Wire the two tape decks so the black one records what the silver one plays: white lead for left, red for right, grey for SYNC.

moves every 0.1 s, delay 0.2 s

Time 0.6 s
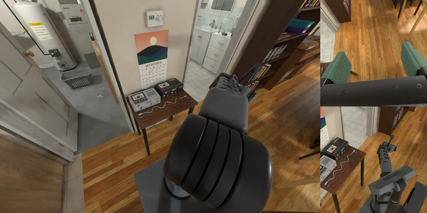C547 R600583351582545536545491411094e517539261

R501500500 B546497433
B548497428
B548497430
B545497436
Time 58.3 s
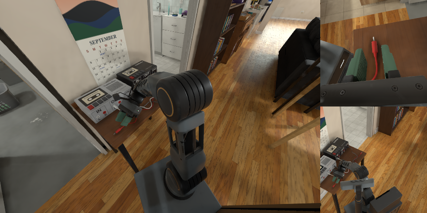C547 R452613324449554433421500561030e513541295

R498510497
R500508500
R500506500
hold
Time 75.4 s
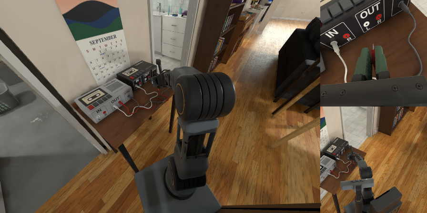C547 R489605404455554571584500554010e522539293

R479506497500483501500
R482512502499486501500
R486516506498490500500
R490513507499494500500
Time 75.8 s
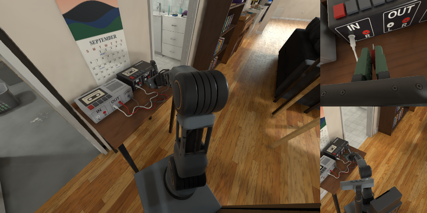C547 R480607402438554557567499574010e522541298

R492505505500497500500
hold
hold
hold
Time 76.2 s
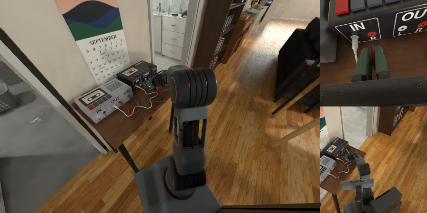C547 R475611404432554549559501581010e520544306

hold
R495500505
R490500509501499500500
R488500509
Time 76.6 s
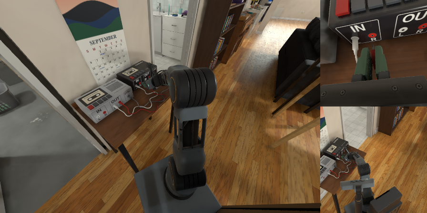C547 R474611405432554549559501581010e520544306

R491499506500500500500
R495500503
hold
hold
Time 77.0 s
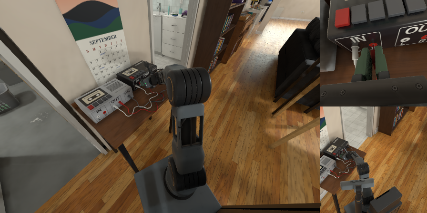C547 R470611408432554549558500581010e519545309

hold
R496500503
R493500505
R491500506
R492499506
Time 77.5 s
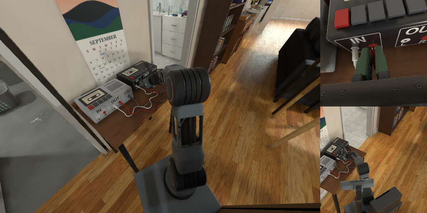C547 R469611408432554549558500581010e518545309

R493500505
hold
hold
R498499501
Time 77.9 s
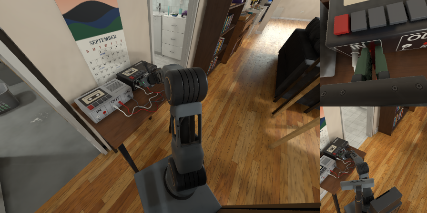C547 R467612410432555548558501581010e517546311

R501500500
R501500499
hold
hold
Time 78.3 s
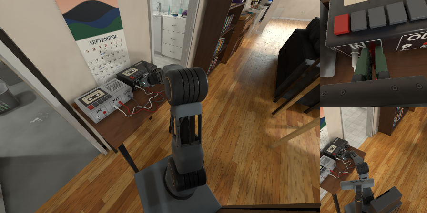C547 R468612409432554549559500581010e518546310

R500499499500500500520
hold
hold
hold
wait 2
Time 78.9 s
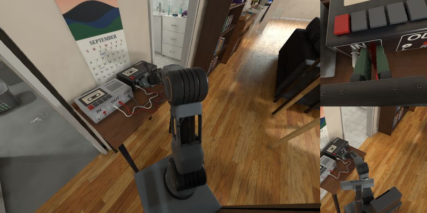C547 R468611409432554549559500581018e518546310

hold
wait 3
R506487496
R512473492
R518464486
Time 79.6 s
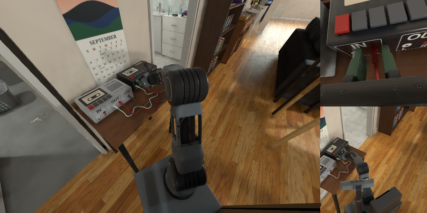C547 R468611409432554549559500581030e518546310

R522464484
R523464483
R521466484
R516472487
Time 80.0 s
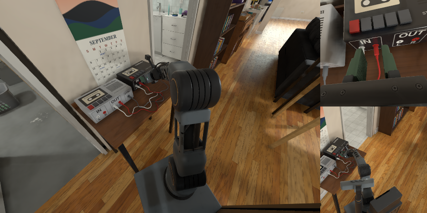C547 R475598404432554549559500581030e521542300

R512480490
R507490495
hold
hold
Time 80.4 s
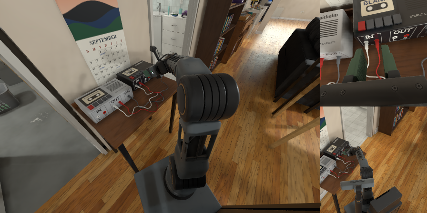C547 R482586398432554549559500581030e524539291

hold
hold
hold
hold
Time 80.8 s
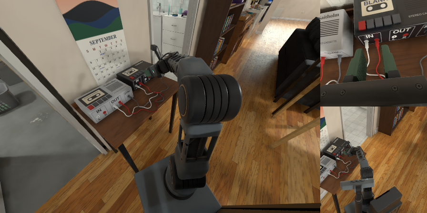C547 R483585398432554549559500581030e524539290

hold
hold
hold
hold
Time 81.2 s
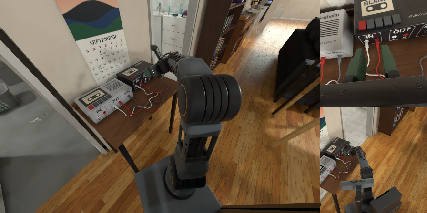C547 R483585398432554549559500581030e524539290

done
